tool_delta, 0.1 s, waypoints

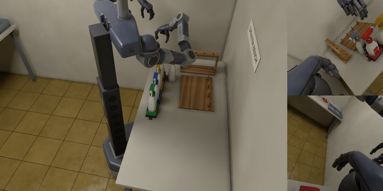R 109 943 1524, -11 99 8, -86 -14 50, 60, tips 15 9 124, 23 84 125, 6 84 125, -10 40 66, -21 39 59. L 4 916 1815, 0 100 1, -89 0 45, 49, tips 15 -15 124, 23 -78 126, 6 -79 125, -10 -40 66, -22 -40 59. Base. Camera 1331, -2 71 71, 100 3 0

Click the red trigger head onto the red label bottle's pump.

done
